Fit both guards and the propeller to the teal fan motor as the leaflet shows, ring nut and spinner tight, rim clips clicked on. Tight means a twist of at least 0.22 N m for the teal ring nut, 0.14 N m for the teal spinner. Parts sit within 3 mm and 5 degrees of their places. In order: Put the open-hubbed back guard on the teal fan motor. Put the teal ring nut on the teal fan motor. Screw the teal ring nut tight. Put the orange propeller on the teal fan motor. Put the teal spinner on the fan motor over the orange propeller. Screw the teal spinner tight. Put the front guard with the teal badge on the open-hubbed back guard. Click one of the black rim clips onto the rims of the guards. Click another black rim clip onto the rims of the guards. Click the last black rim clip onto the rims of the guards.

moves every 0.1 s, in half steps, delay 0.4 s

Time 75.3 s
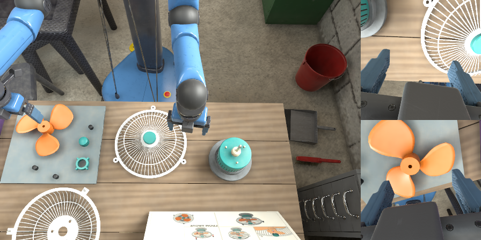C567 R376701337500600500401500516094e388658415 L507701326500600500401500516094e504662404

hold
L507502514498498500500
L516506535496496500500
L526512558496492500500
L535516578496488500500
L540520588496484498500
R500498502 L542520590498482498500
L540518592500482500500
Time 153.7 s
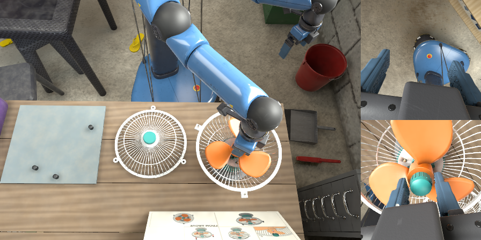C567 R545689308500600500462501408042e495631371 L609708409500600500417500444094e555674463

R500500502500382500500
R500500500500392500460
R500500500500434500460
R500498500500478500460
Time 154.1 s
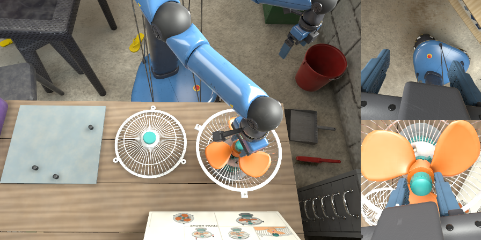C567 R545689308500600500548500412042e495631371 L609708409500600500417500444094e555674463

hold
hold
R498500502500500500468
R498500502500508500500
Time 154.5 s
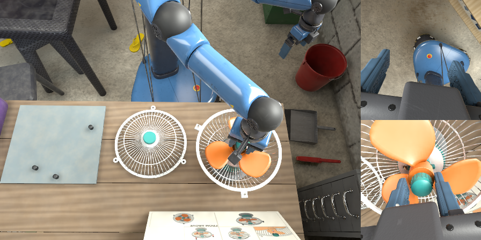C567 R545689308500600500591500458042e495630371 L609708409500600500417500444094e555674463

R498500502500550500500
R498500502500594500500
R498500502500612500500
R498500502500616500500
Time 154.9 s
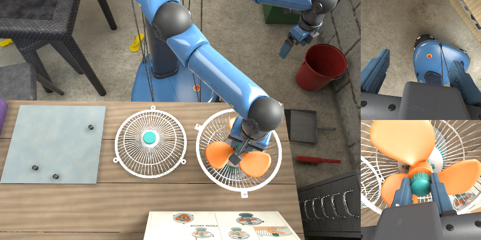C567 R545689308500600500591500458031e495630371 L609708409500600500417500444094e555674463

R498500502500618500500
R498500500500616500500
R498500500500616500500
R498500500500618500500
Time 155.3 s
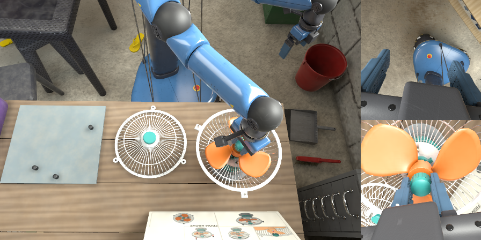C567 R545689308500600500542500409031e495631371 L609708409500600500417500444094e555674463

R498500500500618500500
R498500500500616500500
R498500500500616500500
R498500500500616500500
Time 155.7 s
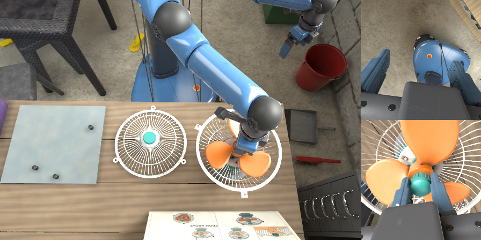C567 R545689308500600500455500411031e495631371 L609708409500600500417500444094e555674463

R498500500500616500500
R498500500500616500500
R498500500500616500500
R498500500500616500500
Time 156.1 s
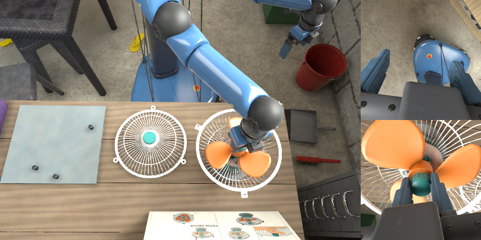C567 R545689308500600500402500480031e495631371 L609708409500600500417500444094e555674463

R498500500500618500500
R498500500500616500500
R496500500500616500500
R496500500500616500500
